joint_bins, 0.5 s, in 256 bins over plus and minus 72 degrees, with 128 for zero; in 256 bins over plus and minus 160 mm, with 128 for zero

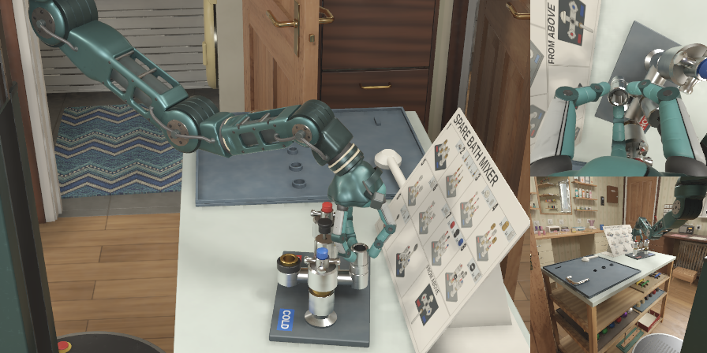R joints 33 57 55 8 -65 156, 634 -367 109, 7 -20 -98, -97 21 -11, 30, tips 0 -23 151, 20 12 150, -20 12 150. Torso joints 606. Base. Camera 468 -1632 956, 0 88 -48, 100 -1 -1

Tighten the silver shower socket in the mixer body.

134 148 88 164 112 52 49 128 128 128 128 128 128 128 128 128 128 128 128 128
